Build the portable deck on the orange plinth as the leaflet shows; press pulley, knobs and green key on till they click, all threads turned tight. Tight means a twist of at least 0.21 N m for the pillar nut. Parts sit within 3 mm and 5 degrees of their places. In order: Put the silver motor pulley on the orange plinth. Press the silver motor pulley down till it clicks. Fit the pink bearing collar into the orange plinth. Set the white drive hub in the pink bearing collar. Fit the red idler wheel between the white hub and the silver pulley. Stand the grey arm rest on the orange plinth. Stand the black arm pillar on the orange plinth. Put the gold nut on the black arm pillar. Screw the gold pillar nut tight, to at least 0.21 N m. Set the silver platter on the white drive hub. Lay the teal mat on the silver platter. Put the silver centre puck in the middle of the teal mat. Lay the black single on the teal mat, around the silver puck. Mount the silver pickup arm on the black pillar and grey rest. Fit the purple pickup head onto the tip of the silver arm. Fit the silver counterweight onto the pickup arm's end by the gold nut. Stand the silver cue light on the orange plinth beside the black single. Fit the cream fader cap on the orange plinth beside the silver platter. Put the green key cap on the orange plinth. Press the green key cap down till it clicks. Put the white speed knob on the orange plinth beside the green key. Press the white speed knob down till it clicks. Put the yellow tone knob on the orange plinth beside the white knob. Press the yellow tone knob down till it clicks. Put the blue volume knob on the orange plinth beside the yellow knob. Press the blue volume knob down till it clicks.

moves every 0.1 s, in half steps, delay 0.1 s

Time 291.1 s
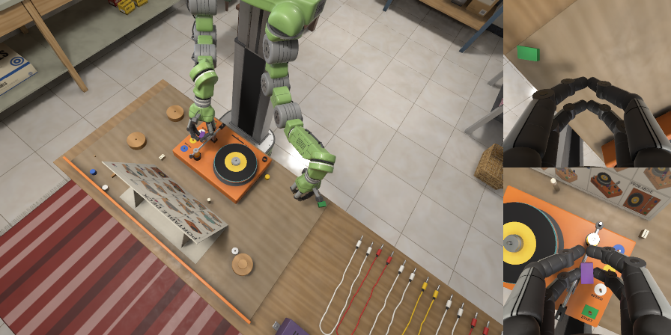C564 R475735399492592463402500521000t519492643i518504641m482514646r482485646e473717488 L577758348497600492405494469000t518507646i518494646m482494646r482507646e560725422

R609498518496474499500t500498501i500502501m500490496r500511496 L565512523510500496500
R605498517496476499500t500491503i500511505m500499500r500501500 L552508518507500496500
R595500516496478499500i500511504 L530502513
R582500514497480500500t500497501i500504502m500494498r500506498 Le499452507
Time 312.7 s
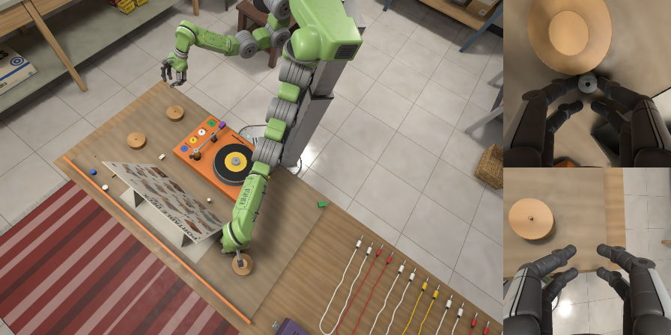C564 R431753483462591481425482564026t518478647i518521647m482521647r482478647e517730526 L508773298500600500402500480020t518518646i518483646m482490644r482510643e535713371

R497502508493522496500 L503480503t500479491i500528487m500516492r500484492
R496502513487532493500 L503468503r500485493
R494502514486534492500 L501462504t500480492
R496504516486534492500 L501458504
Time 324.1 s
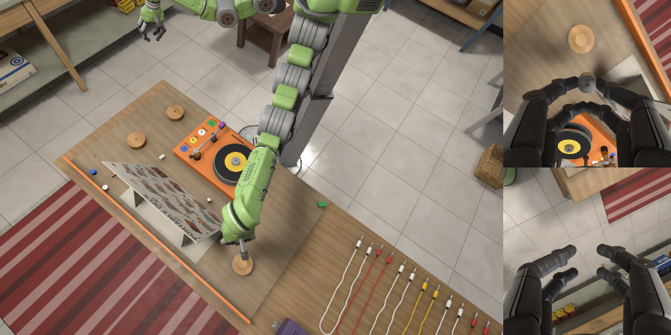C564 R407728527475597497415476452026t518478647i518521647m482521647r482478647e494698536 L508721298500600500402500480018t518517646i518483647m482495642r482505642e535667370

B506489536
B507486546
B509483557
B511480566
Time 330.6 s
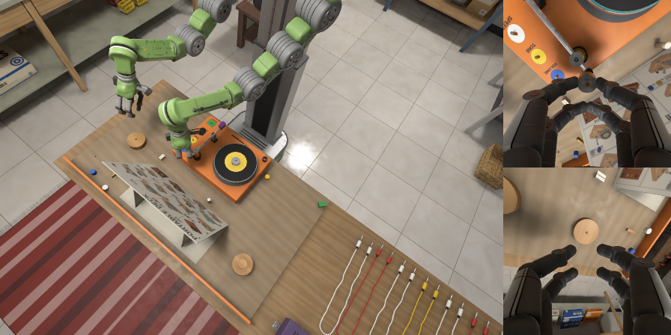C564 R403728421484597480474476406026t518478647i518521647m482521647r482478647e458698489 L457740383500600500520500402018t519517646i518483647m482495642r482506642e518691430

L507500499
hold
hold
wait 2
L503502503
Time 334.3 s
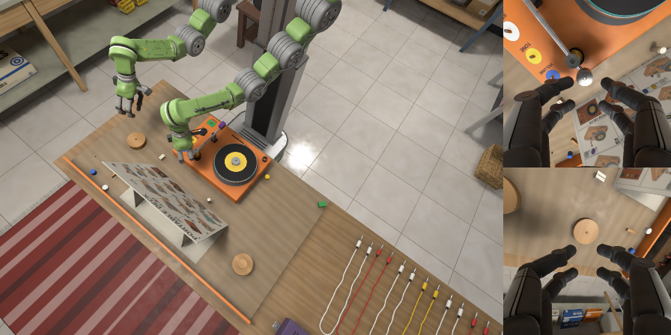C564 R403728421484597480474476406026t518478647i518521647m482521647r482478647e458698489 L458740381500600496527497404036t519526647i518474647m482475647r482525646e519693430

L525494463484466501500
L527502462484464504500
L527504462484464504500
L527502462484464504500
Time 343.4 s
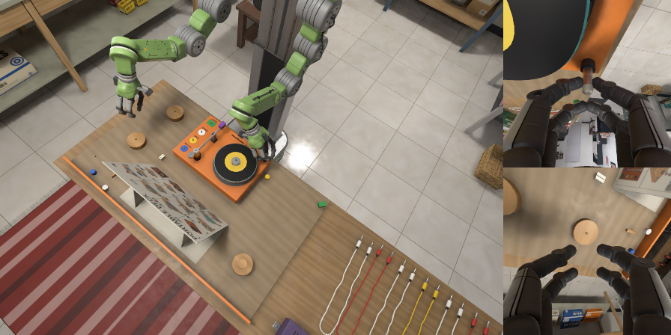C564 R404728421484597480474476406026t518478647i518521647m482521647r482478647e458699489 L542751387550582473548500588009t519513646i518488646m482494644r482506644e561719460

L501508501
L500508503
hold
L501502501
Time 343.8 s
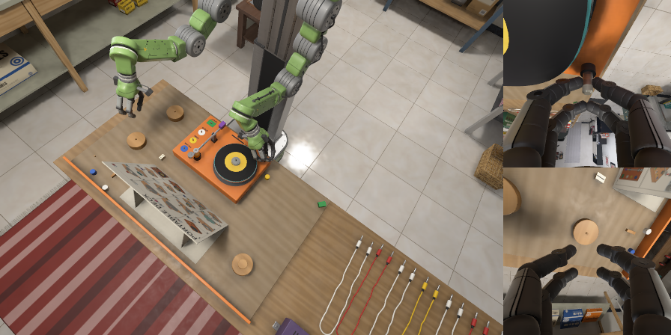C564 R404728421484597480474476406026t518478647i518521647m482521647r482478647e458699489 L542753387550582473548500588009t519513646i518488646m482494644r482506644e561719460

hold
hold
Lt500493497i500510496m500505498r500495498
Lt500498499i500503499m500502499r500498499
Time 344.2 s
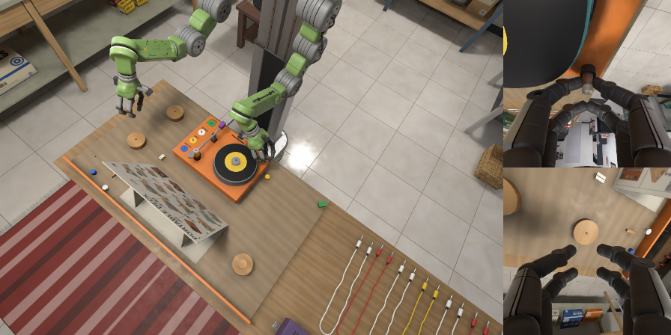C564 R404728421484597480474476406026t518478647i518521647m482521647r482478647e458699489 L542754387550582473548500588009t519513646i518488646m482494644r482506644e561719460

Lt500501500i500499500m500499500r500501500
Lt500501500i500499500m500499500r500501500
Lt500502500i500498500m500498500r500502500
Lt500502500i500498500m500498500r500502500
Lt500505500i500495500m500493501r500507501
Lt500504500m500491501r500508501
Lm500492502r500508502
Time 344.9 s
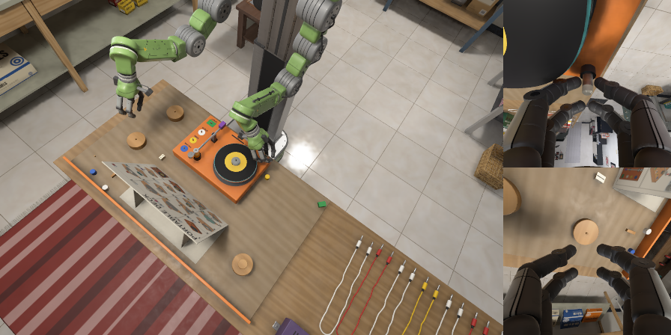C564 R404728421484597480474476406026t518478647i518521647m482521647r482478647e458699489 L542754387550582473548500588020t519519646i518483646m482487645r482513645e561719460

Lm500494501r500506501
Li500499500m500496501r500504501
hold
hold
R511512489501486504500t500501500m500499500r500501500 L501482501
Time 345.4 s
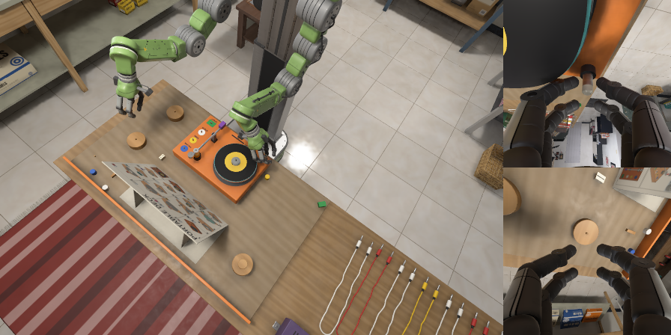C564 R404728421484597480474476406026t518478647i518521647m482521647r482478647e458699489 L542754387550582473548500588023t519519646i518481646m482481646r482519646e561719460

R521524476501472510500 L501466501
R527532470501466513500 L499452493501500504500
R525532469501466513500 L496452482506500511500
R525532469501464513500e510508496 L490472459511500520500e482470459
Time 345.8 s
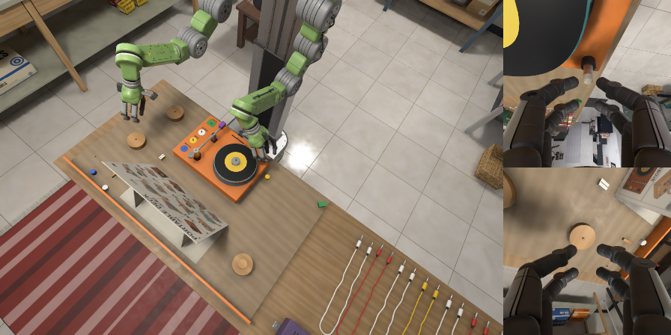C564 R407732417482596479489476403026t518479647i518521647m482521647r482479647e461701488 L542748387549583473548500588023t519519646i518481646m482481646r482519646e561717459

R525532469501464513500e516508496 L484498439516500527500e479476445
R527532467501466513500 L482514428516500530500e480482435
R527534467503466511500 L482520428516500533500
R525532469501466513500 L482522428516500533500
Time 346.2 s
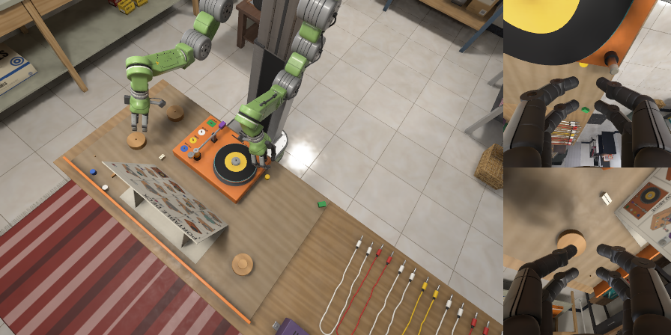C564 R412739410480595476516479404025t518479647i518521647m482520647r482479647e465703487 L538746376535592482548500588023t519519646i518481646m482481646r482519646e557713449

R525532469503464514500 L482520428514500531500
R527532470503466514500 L483520432514500531500
R525530469503466514500 L483518438513500530500
R525532472503466514500 L486516446511500525500
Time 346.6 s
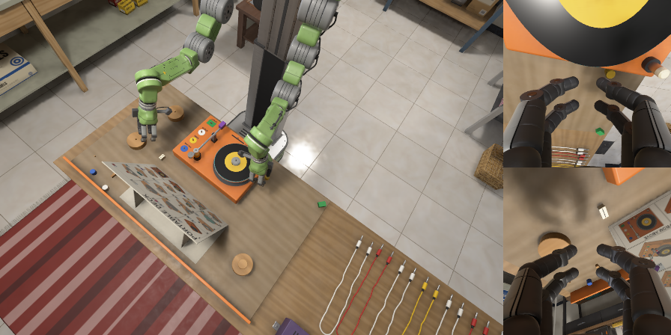C564 R417746403477594473541484410025t518479647i518521647m482520647r482479647e468704486 L534751361514599493547499588023t519519646i518481646m482481646r482519646e555710434

R527532470503466514500 L487512459508500520500
R524532470504466516500 L493506479504500513500
R524532470504466516500 L497500494
R523530472503468514500 L500498503
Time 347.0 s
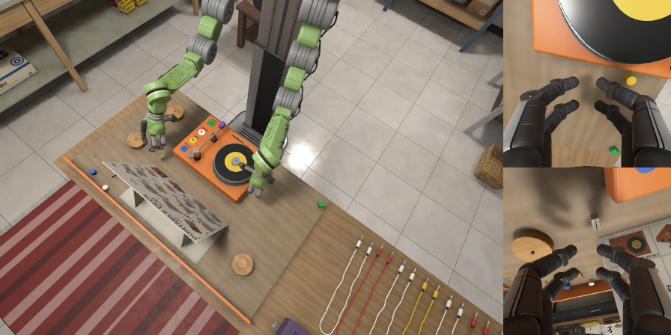C564 R422753396475592470562492422025t518479647i518521647m482520647r482479647e471705484 L531754352501600500547499588023t519519646i518481646m482481646r482519646e555707424

R521526476504470513500
R514514486501482507500
R506506497500492503500
hold
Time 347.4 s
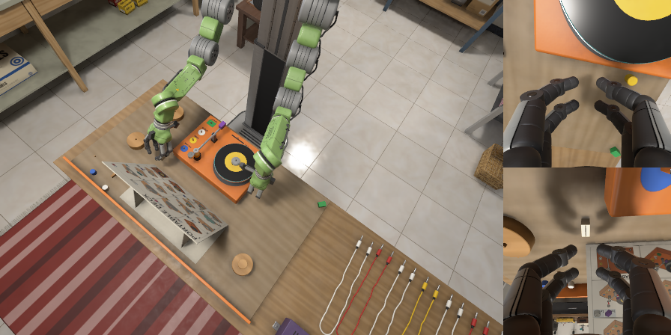C564 R426759390473591468577500436025t518479647i518521647m482520647r482479647e473704482 L531754352500600500547500588023t519519646i518481646m482481646r482519646e555707424

hold
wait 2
L499498504
R499498504
L499498504
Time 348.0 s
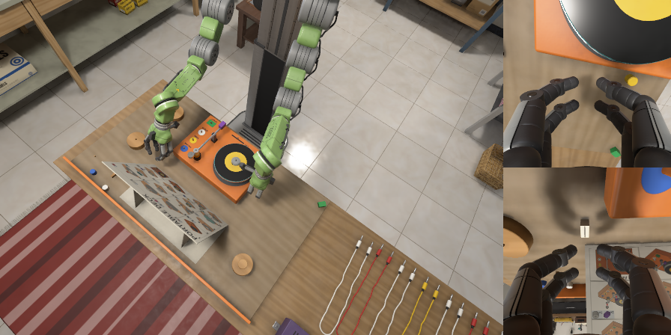C564 R426759390473591467577500437025t518479647i518521647m482520647r482479647e473704482 L531754352500600500547500588023t519519646i518481646m482481646r482519646e555707424

hold
hold
hold
R499516504500504500500
R499534504
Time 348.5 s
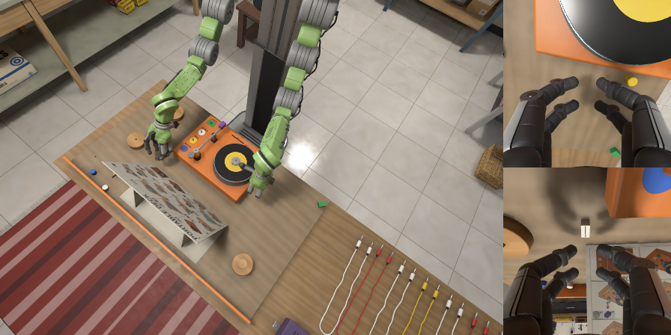C564 R425759390473591467577500436025t518479647i518521647m482520647r482479647e473704482 L530754352500600500547500588023t519519646i518481646m482481646r482519646e555707425

R500544506500504500500
R499540504499504501500
R500534506
R500524506
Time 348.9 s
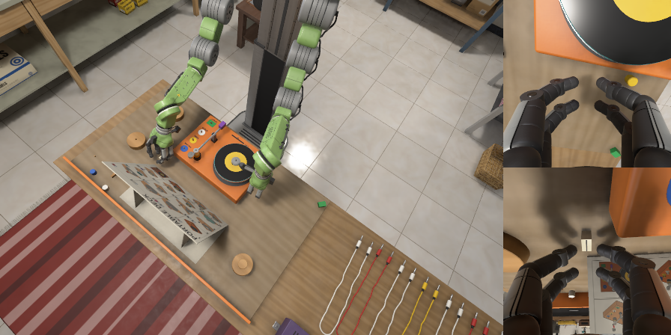C564 R425769391472591468575500434025t518479647i518521647m482520647r482479647e473705482 L530754352500600500547500588023t519519646i518481646m482481646r482519646e555707425

R501512504
R500502503
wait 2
Rt500505500i500495500m500495500r500505500
R500500503
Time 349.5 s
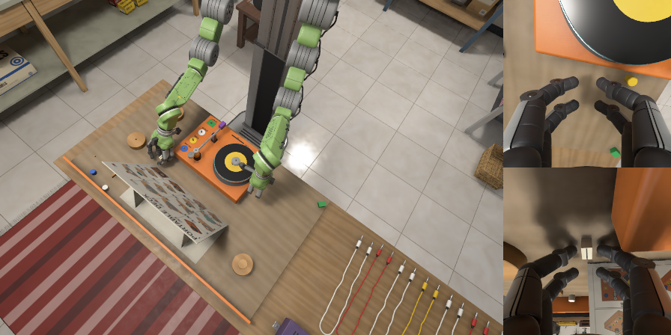C564 R425770391472590468575500434025t518479647i518521647m482520647r482479647e473705482 L530754352500600500547500588023t519519646i518481646m482481646r482519646e555707425

Rt500505500i500495500m500495500r500505500
Rt500505500i500495500m500495500r500505500
Rt500503499i500496499m500496499r500504499
Rt500509496i500487495m500487495r500512495
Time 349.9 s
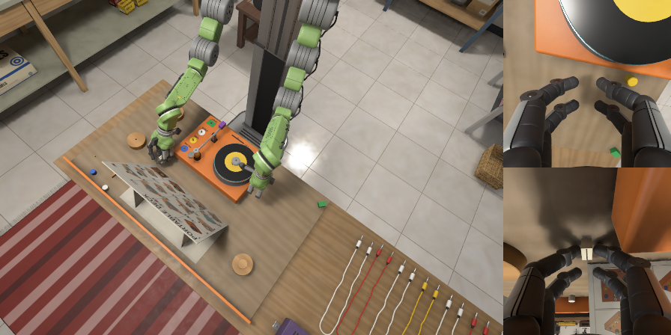C564 R425771391472590468575500434014t518485647i518516647m482515647r482485647e473705482 L530754352500600500547500588023t519519646i518481646m482481646r482519646e555707425

Rt500502499i500496499m500497499r500503499
Rt500508497i500488495m500490496r500510496
Rt500514494i500480491m500486493r500514493
Rt500516493i500477489m500483491r500517491
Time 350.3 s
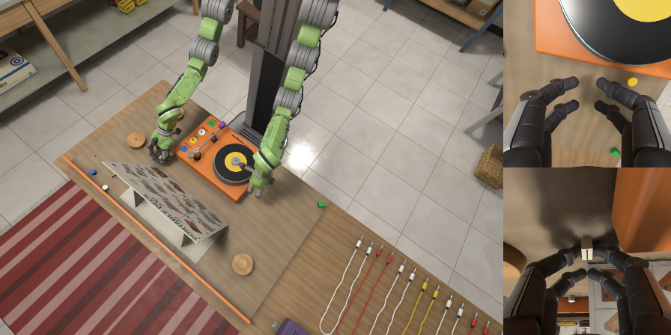C564 R425771391472590468575500434010t518487646i518513646m482507644r482492644e473705482 L530754352500600500547500588023t519519646i518481646m482481646r482519646e555707425

R500488503i500479490m500486493r500514493
R500468503t500513495i500481492m500488495r500512495
R500454503503494500500t500512495i500482492m500490495r500510495
R501450504510482501500t500511495i500484493m500491496r500509496
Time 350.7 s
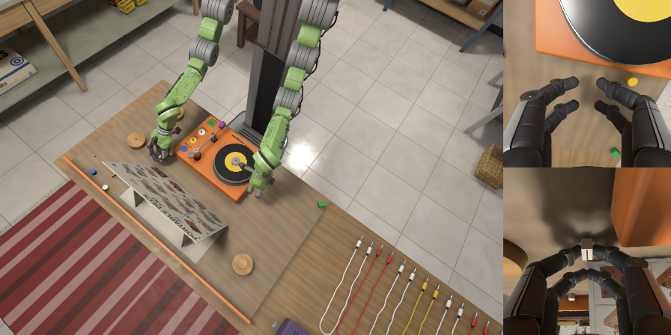C564 R425768391472590468575500434008t518488646i518513646m482505643r482494643e473705482 L530754352500600500547500588023t519519646i518481646m482481646r482519646e555707425

R501452504516472504500t500510496i500486494m500493497r500507497
R504452504518466504500t500508497i500487495m500495498r500505498
R507454504517466503500i500489496m500496498r500504498
R510454504517466503500t500507497i500490496m500497498
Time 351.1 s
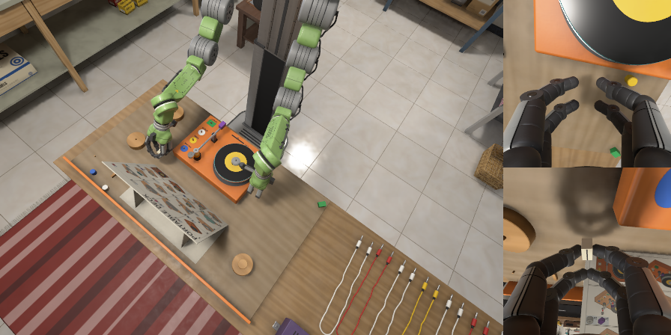C564 R426759391475593472585507448009t518488646i518513646m482506644r482494644e472702480 L530754352500600500547500588023t519519646i518481646m482481646r482519646e555707425

R514456506517466503500t500506497i500491497m500498499r500502499
R518456507516464501500t500506498i500492497
R520458508516464501500
R523460508516466501500t500507497i500490496m500496498r500504499
